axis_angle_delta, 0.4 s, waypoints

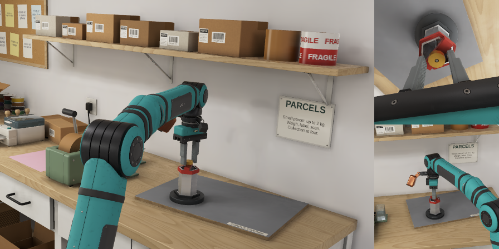R 796 274 1011, 0 1 -100, -99 17 1, 37. Camera -398 -683 1471, 76 62 -22, 64 -77 5

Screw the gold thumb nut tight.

position: 0.0 0.0 0.0; rotation: 0.00 0.01 1.00 52.6
